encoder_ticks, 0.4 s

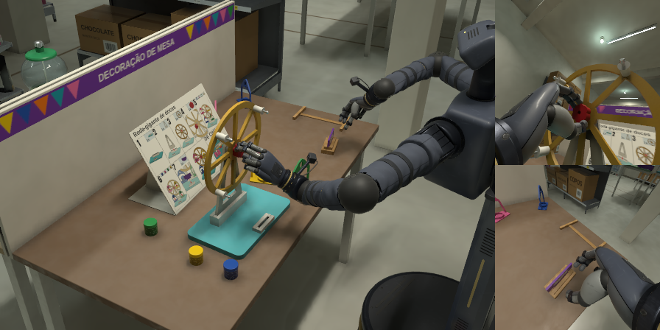R joints 88 30 -92 118 -132 93 -39, 528 -46 117, 24 40 -89, 73 -67 -11, 50, tips 15 14 124, 24 79 126, 6 79 125, -10 40 66, -21 39 60. L joints 33 96 -69 119 -54 -89 170, 479 536 256, 97 24 2, 14 -53 -84, 33, tips 15 -23 124, 24 -71 125, 6 -71 125, -10 -40 63, -21 -39 57. Torso joints 574. Base. Camera -458 1439 1049, 60 -59 -54, -70 -71 0
3051,2387,1003,3392,545,3103,1605,50,15,14,124,24,79,126,6,79,125,-10,40,66,-21,39,60,2424,3138,1267,3407,1439,1034,3981,33,15,-23,124,24,-71,125,6,-71,125,-10,-40,63,-21,-39,57,574,0,0,2048

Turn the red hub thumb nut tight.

3051,2388,1003,3392,545,3103,1606,50,14,14,124,24,80,126,6,79,125,-10,40,66,-21,39,59,2382,3181,1261,3339,1246,1094,3849,18,16,-41,119,23,-61,123,6,-62,122,-10,-40,59,-20,-39,55,575,0,0,2048
